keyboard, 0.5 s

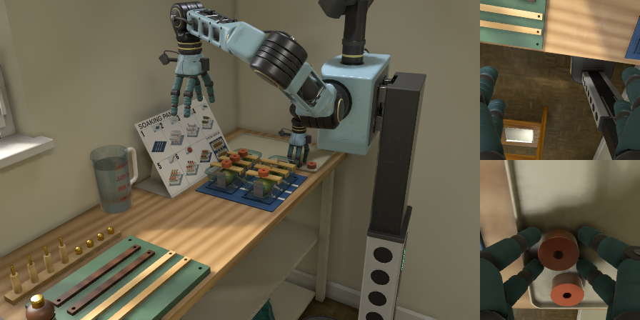R 230 801 1765, 0 100 0, 51 0 86, 34, tips 18 -25 131, 19 25 131, -19 25 131, -19 -25 131. L -127 358 1159, 0 100 0, 42 0 91, 112, tips 19 66 131, 19 -66 131, -19 -66 131, -19 66 131. Base. Camera 824, -1 41 91, 100 2 0

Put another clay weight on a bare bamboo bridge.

R> x14 thumb 0 8 -1 index 0 -8 0 middle 0 -7 0 ring 0 7 0
